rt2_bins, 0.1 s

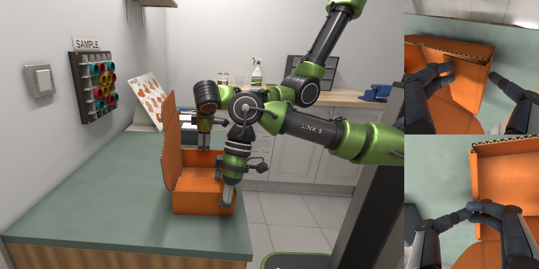R 537 -136 893, 1 -9 -100, -1 100 -9, 0, tips 0 -7 127, 12 1 126, -12 1 127. L 487 96 887, 15 -38 -91, 5 93 -37, 58, tips 0 38 135, 12 -39 138, -12 -36 136. Base. Camera 547 569 1240, -1 -93 -38, -100 -1 3

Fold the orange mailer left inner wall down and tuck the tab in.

0 128 128 128 128 128 128 254 128 128 128 128 128 128 128 128 128 128 128 126 128 128 128 142 128 126 125 128 131 126 128 130 126 128 128 128
